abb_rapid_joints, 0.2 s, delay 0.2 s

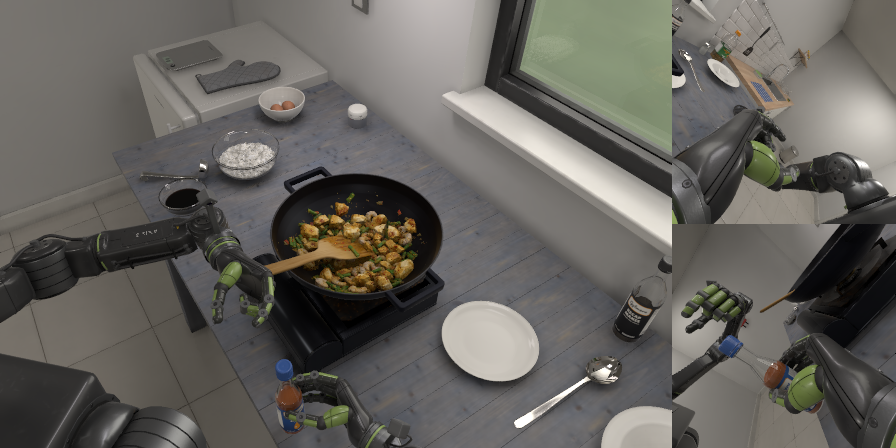R joints -16 18 47 102 -63 102 -166, 263 -314 131, -17 99 0, 99 17 0, 38, tips 16 19 124, 21 73 125, 4 73 125, -12 72 122, -28 69 109. L joints 73 -8 -75 64 -26 70 -172, 284 -232 314, -100 -9 0, -9 100 1, 28, tips 15 -17 125, 15 -77 125, 6 -44 74, -10 -40 66, -22 -39 60. Torso joints 459. Camera -163 -491 984, 70 16 -69, 22 -98 -1
T_ROB_R: MoveAbsJ [-15.6,18.3,47.1,102.4,-62.9,101.6,-166.5], vmax, fine, tool0;
T_ROB_R: g_MoveTo 38.3;
T_ROB_R: Set_thumb [15.9,19.5,124.3];
T_ROB_R: Set_index [20.7,72.7,125.4];
T_ROB_R: Set_middle [3.7,72.9,125.3];
T_ROB_R: Set_ring [-12.2,72.0,121.8];
T_ROB_R: Set_little [-27.8,68.9,109.3];
T_ROB_L: MoveAbsJ [73.1,-8.0,-75.1,63.5,-25.7,70.2,-172.0], vmax, fine, tool0;
T_ROB_L: g_MoveTo 27.8;
T_ROB_L: Set_thumb [14.8,-17.2,124.6];
T_ROB_L: Set_index [14.8,-76.5,125.1];
T_ROB_L: Set_middle [6.1,-43.6,74.2];
T_ROB_L: Set_ring [-9.8,-40.1,66.2];
T_ROB_L: Set_little [-21.5,-39.3,59.8];
Set_torso [459.0];

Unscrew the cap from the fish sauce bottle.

T_ROB_R: MoveAbsJ [-10.2,26.9,34.4,100.5,-56.1,107.5,-164.0], vmax, fine, tool0;
T_ROB_R: g_MoveTo 23.3;
T_ROB_R: Set_thumb [17.9,57.0,110.8];
T_ROB_R: Set_index [20.3,51.2,119.4];
T_ROB_R: Set_middle [4.4,60.4,121.4];
T_ROB_R: Set_ring [-11.9,65.4,120.2];
T_ROB_R: Set_little [-27.7,68.8,109.3];
T_ROB_L: MoveAbsJ [73.1,-7.9,-75.2,63.7,-25.7,70.0,-171.9], vmax, fine, tool0;
T_ROB_L: g_MoveTo 27.5;
T_ROB_L: Set_thumb [15.3,-17.9,124.2];
T_ROB_L: Set_index [14.5,-76.3,125.7];
T_ROB_L: Set_middle [6.0,-43.7,74.1];
T_ROB_L: Set_ring [-9.8,-40.2,66.2];
T_ROB_L: Set_little [-20.4,-39.3,59.9];
